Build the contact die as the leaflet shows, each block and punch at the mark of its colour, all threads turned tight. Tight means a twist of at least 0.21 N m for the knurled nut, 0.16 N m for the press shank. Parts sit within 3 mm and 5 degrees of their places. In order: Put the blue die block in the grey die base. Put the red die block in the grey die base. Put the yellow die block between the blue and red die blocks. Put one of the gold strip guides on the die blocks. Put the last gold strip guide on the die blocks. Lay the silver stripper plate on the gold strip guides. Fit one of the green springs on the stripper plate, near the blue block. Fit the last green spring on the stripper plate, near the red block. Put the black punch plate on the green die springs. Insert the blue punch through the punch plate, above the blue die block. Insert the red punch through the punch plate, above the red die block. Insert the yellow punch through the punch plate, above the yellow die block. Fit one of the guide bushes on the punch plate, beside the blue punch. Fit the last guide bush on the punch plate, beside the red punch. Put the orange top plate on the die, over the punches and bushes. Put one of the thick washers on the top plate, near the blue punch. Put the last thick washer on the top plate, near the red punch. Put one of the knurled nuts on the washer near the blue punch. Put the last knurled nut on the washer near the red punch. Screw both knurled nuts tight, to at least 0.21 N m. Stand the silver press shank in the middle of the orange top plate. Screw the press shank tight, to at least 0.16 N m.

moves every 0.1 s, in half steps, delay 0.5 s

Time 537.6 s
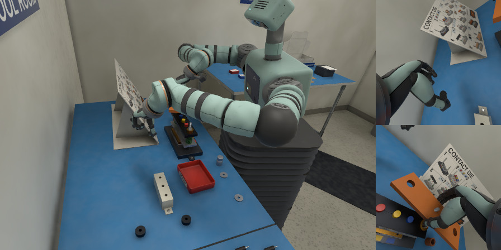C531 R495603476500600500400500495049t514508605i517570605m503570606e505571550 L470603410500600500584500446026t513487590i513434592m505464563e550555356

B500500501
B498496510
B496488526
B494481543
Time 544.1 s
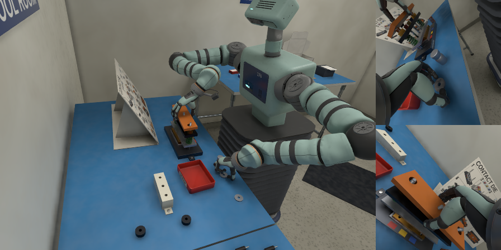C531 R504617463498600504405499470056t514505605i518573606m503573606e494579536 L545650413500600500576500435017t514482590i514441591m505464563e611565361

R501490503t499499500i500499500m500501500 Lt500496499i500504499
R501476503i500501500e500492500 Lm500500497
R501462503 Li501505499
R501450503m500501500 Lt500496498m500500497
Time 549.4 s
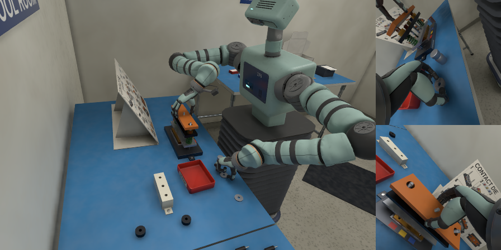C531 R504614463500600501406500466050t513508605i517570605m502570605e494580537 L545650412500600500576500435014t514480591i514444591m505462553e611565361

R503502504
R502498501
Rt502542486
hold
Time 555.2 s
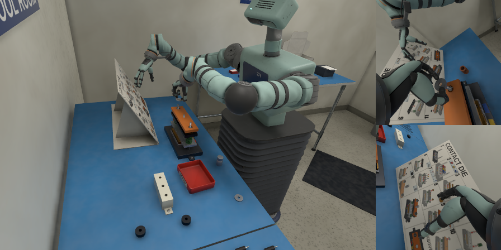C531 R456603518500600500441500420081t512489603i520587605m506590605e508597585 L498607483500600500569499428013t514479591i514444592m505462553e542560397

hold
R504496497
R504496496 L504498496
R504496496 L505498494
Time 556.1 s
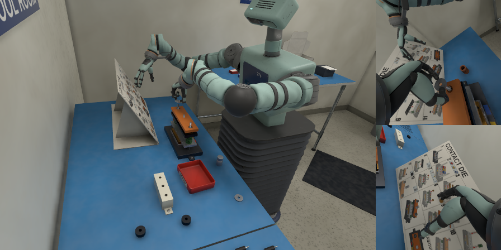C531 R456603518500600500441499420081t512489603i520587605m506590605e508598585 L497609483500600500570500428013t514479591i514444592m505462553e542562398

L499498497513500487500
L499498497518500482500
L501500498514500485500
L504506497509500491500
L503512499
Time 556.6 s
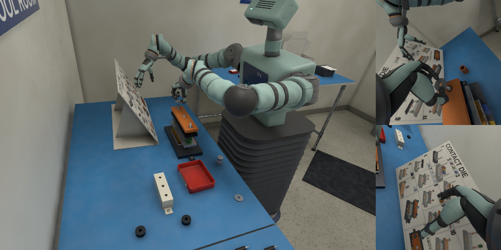C531 R456603517500600499441499420081t512489603i520587605m506590605e508598585 L497608483501600501570500428013t514479591i514444592m505462553e542562397

L503514499
L503514499500500500500
L503510499
L503506499
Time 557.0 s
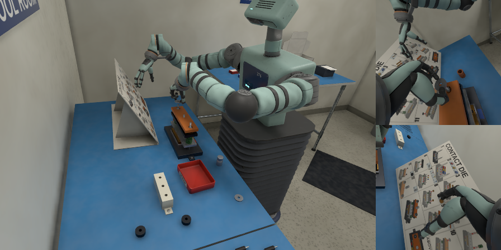C531 R456603517500600500441499420081t512489603i520587605m506590605e508598584 L497609483513598512570500428013t514479591i514444592m505462553e543566396

L503502499t501494498i501508497m500500499
hold
hold
hold
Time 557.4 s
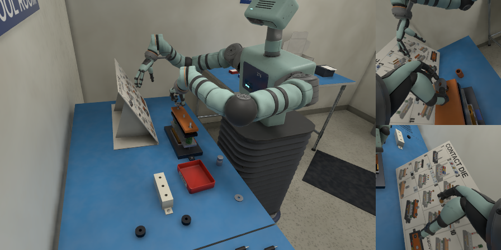C531 R456603517500600500441499420081t512489603i520587605m506590605e508598585 L497612483514598514570500428013t514479591i514444592m505462553e543569395

R503496499 L503502499
L503508499
L502514501
L502514501
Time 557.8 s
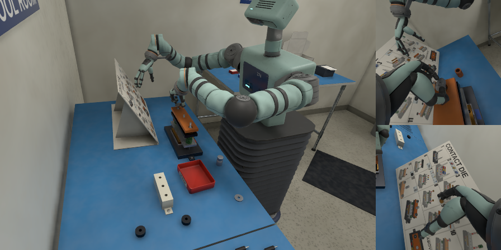C531 R456603517500600500441500420081t512489603i520587605m506590605e508598584 L497613483514598514570500428012t515479590i514444592m505462553e543569395

L503508499
Lt499496499i501506498
Lt500499499i500502499
Lt500501500i500499500
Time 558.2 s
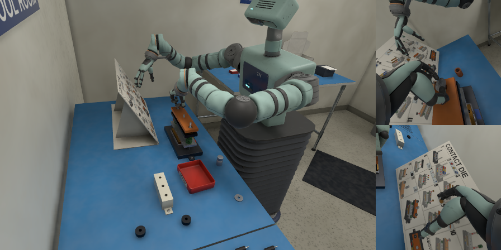C531 R456603517500600500441499420081t512489603i520587605m506590605e508598584 L497614483514598514570500428012t515478590i514444592m505462552e543570395

Lt500502500
L502498501t500502500i500498500
Lt500503500i500497500
Lt499505500i499493500m500501503
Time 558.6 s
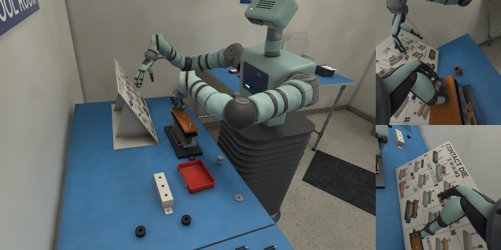C531 R456603517500600500441499420081t512489603i520587605m506590605e508598584 L497616483514598514570500428012t515478591i514444592m505462552e543572395

Lt499505500i499493499m500500505
Lm500500506
Lt499502500m500500505
Lm500500504
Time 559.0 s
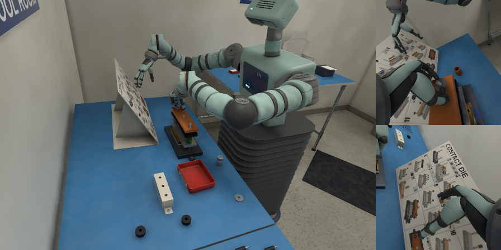C531 R456603517500600500441499420081t512489603i520587605m506590605e508598584 L497617483514598514570500428015t515480591i514443592m505462552e543572395

Lm500500504
hold
hold
L504484496t500501500i500499500
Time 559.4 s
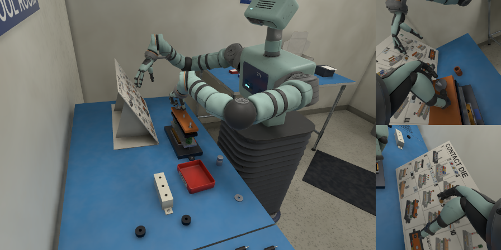C531 R456603517500600500441499420081t512489603i520587605m506590605e508598584 L497617483514598514570500428023t514485591i513436592m505463557e543572396

L508470488
L522458466499504502500
L538454443498508504500
L554468415497512505500
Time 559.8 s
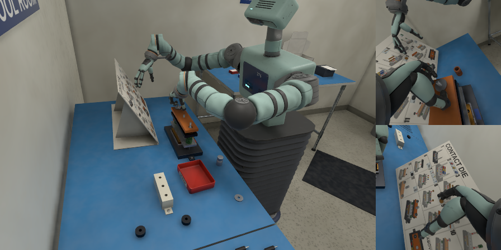C531 R456603517500600500441499420081t512489603i520587605m506590605e508598584 L497617483514598514570500428024t514486591i513435591m505463562e543572396

L564486395497514505500
L568496387498514504500
L571498386498516504500
L571498386497516505500
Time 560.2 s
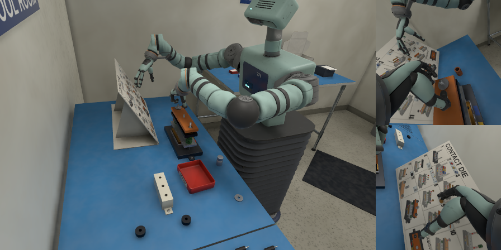C531 R456603517500600499441499420081t512489603i520587605m506590605e508598584 L499611479514598513569500428026t514487591i513434591m505463562e545568392

L571498386496516504500
L570498387496516504500
L568500387496516504500
L569510385496514504500
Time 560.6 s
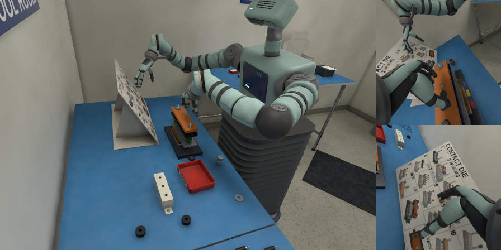C531 R456603517500600499441499420081t512489603i520587605m506590605e508598584 L511608458510599511562502422026t514487591i513434591m505463562e563566375

L571524386494514504500
L571552386494516504500
L568576387496516504500
L565594392494514504500
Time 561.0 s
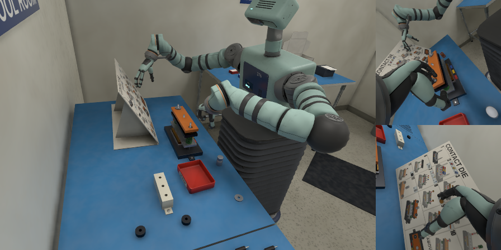C531 R456603517500600499441499420081t512489603i520587605m506590605e508598584 L526607433507599508552503415026t514487591i513434591m505463562e590563363

L560602403494512504500
L546596427495510502500
L530582454496506500500
L517554479
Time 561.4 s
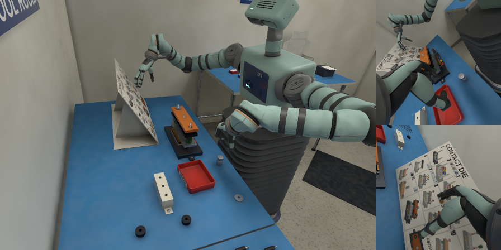C531 R456603517500600499441499420081t512489603i520587605m506590605e508598584 L541614409503600504543502410026t514487591i513434591m505463562e615555363

L507528495e493510496
hold
L501500503
hold
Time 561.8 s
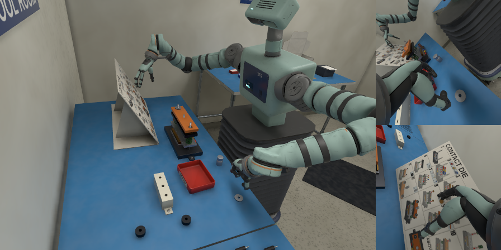C531 R456603517500600500441499420081t512489603i520587605m506590605e508598584 L552635388500600501534501406026t514487591i513434591m505463562e621555364

hold
L502496501
hold
L501496503
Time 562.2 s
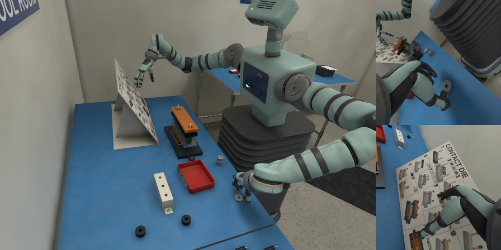C531 R456603517500600500441500420081t512489603i520587605m506590605e508598584 L554643385500600500533500406026t514487591i513434591m505463562e619559363

L500496504
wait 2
L502496501
hold
L502502501
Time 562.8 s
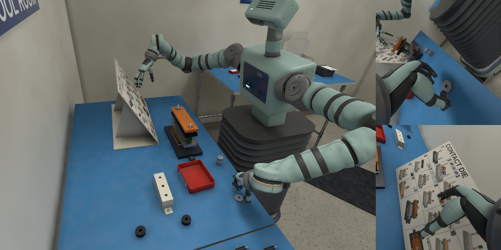C531 R456603517500600500441500420081t512489603i520587605m506590605e508598584 L554643385501600500533500406026t514487591i513434591m505463562e619559363

L502510501
L504520502
L504528502
L502526501
L502516501
L502506501
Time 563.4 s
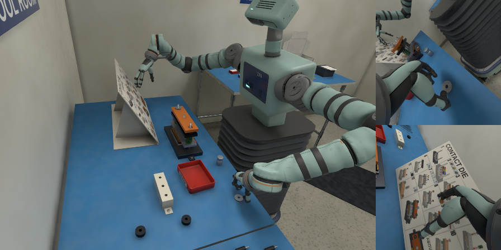C531 R456603517500600500441500420081t512489603i520587605m506590605e508598584 L554644385501600500533500406026t514487591i513434591m505463562e619559363

L502500501499500502500
L502498501
hold
Lt500495500i500505501
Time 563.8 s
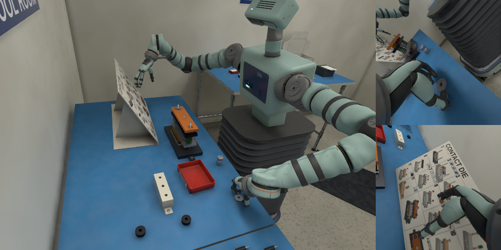C531 R456603517500600500441500420081t512489603i520587605m506590605e508598584 L554649385501600500533500406026t514487591i513434591m505463562e618563362

hold
hold
Li500505500
Li501505500
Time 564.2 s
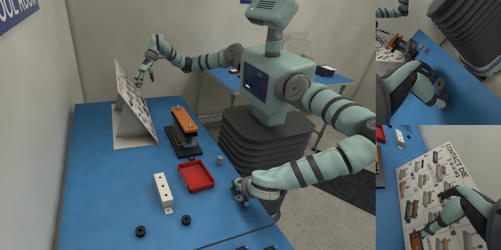C531 R456603517500600500441500420081t512489603i520587605m506590605e508598584 L554650386500600500533500406026t514487591i513434591m505463562e618563362

Lt501499500i501505500
Lt501497500i501505500
Lt500496500i500505500
Lt499500500i500501500
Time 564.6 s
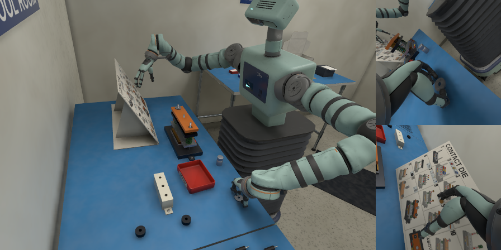C531 R456603517500600500441499420081t512489603i520587605m506590605e508598584 L554650386500600500533500406019t514483591i514439592m505463562e618563362

Lt500498499i500502499m500500499
Lt500497498i500503498m500500497
Lt501495499i501504499
Li501505499m500500497
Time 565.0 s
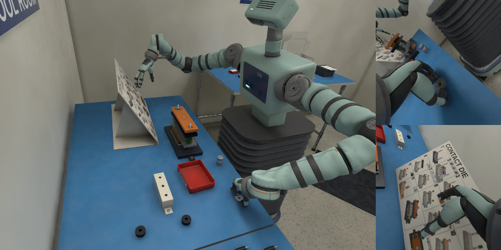C531 R456603517500600500441500420081t512489603i520587605m506590605e508598584 L554650386500600500533500406015t514481591i515444592m505463562e618563362

Lm500500497
Lt501495498i501506498
hold
Lt501494497i501507497m500500497
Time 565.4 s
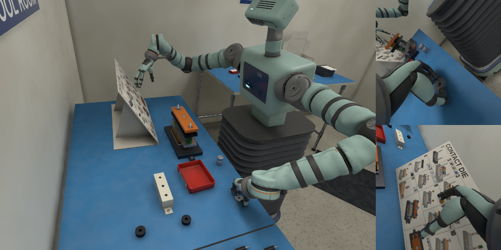C531 R456603517500600500441500420081t512489603i520587605m506590605e508598584 L554650385500600500533500406014t514480591i514444591m505463561e618563362

L502492501
L502478501
L496454509m500500498
L487428522500496500500
L471406544500492500500
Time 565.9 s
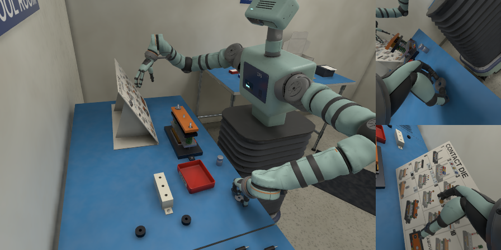C531 R456603517500600500441500420081t512489603i520587605m506590605e508598584 L554650385500600500533500406014t514480591i515444592m505463557e618563362

L452394570500486500500
L435390588502482501500
L427392600502480501500
L425402605503478499500
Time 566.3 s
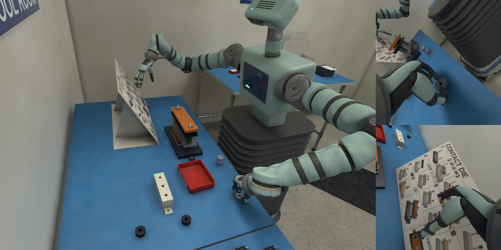C531 R456603517500600500441500420081t512489603i520587605m506590605e508598584 L554646386500600500533500406013t515480591i515444592m505463554e619560363

L424420607502476501500e407524494
L423446609502476501500
L422470611502478501500
L426488604502480501500
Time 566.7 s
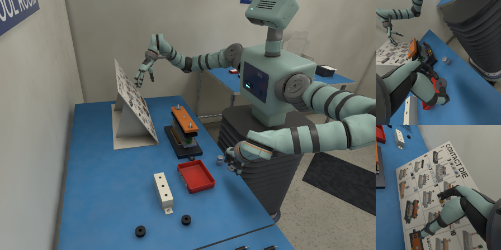C531 R456603517500600500441500420081t512489603i520587605m506590605e508598584 L544624400500600499542499409013t515479591i515444592m505463553e618554364

L433496594501480503500t499495498m500499499
L450500573501484503500
L470504547501490503500
L487510522
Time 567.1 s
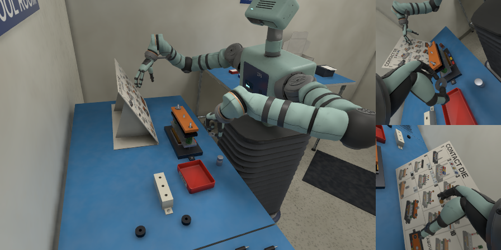C531 R456603517500600500441500420081t512489603i520587605m506590605e508598584 L527607422501600499557499418013t515479591i515444592m505463553e599559362

L498512508
L502508501
hold
hold
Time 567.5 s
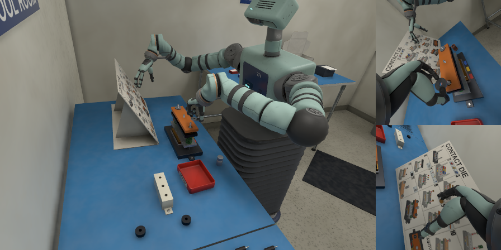C531 R456603517500600500441500420081t512489603i520587605m506590605e508598584 L512606442501600500568499427014t515479591i515444592m505462553e575563369

hold
hold
hold
L503498499
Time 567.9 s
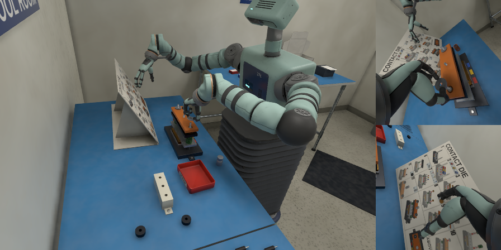C531 R456603517500600500441499420081t512489603i520587605m506590605e508598584 L510608445500600500570500428014t515479591i515444592m505462553e571565370

hold
L503498499
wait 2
L503496499504500496500
L503496499509500491500
L501498498513500487500
L499498497515500483500
L500500496514498485500
L501506498509498491500
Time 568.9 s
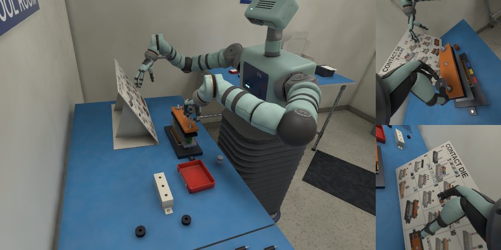C531 R456603517500600500441499420081t512489603i520587605m506590605e508598584 L510608445500600500570500428014t515479591i515444592m505462553e571565370

L503512499
L504514500501500498500
L504512502
L502510501
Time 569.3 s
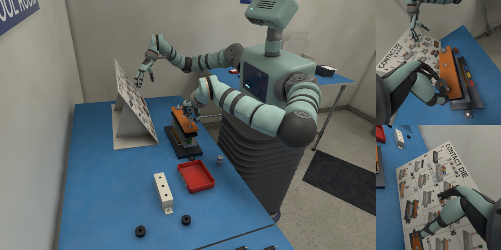C531 R456603517500600500441499420081t512489603i520587605m506590605e508598584 L510608445510599509569500428014t515479591i515444592m505462553e571566370

hold
L503500499
hold
hold
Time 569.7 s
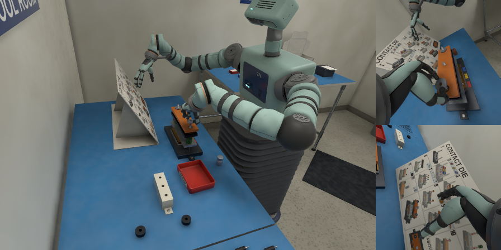C531 R456603517500600500441499420081t512489603i520587605m506590605e508598584 L510611445514598513570500429014t515479591i515444592m505462553e572569370

L502502501
L502508501
L502514501
L503514499
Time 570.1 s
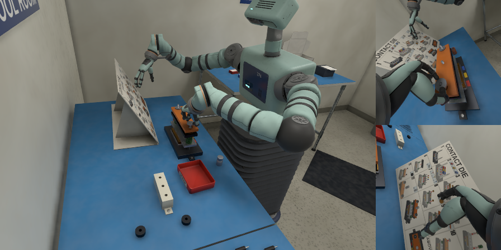C531 R456603517500600500441499420081t512489603i520587605m506590605e508598584 L510613445514598513570500429014t515479591i515444592m505462553e572570370

L503508499
Lt499496498i501506498
L502498501t499499499i500502499
Lt500501500i500499500
Lt500502500
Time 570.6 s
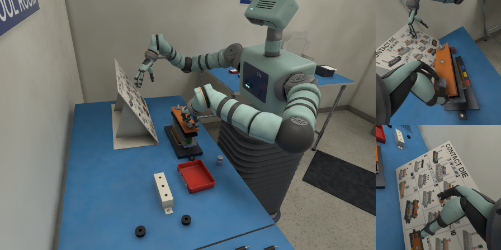C531 R456603517500600500441499420081t512489603i520587605m506590605e508598584 L510615445514598513570500429014t515479591i515444592m505462553e572571370

Lt500503500i500498500
Lt499506500i499493500m500501503
Li499492500m500500505
Li499494500m500500505
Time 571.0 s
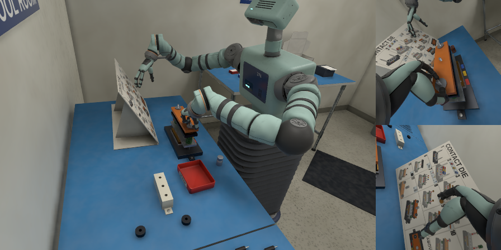C531 R456603517500600500441499420081t512489603i520587605m506590605e508598584 L510617445514598513570500429014t514479591i515444592m505462553e572572370

Lm500500505
Lm500501504
L502494501t500502500i500499500m500501504
L502484501
